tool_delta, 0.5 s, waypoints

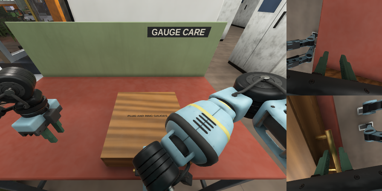R 22 447 106, -1 98 20, 0 20 -98, 24. L -313 358 195, 1 100 -9, -2 9 100, 29. Base. Head 0 41. Camera 518, 0 66 75, 100 0 0

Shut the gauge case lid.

R512480430484500499513 L500500500500500500512 B500500500 E501500
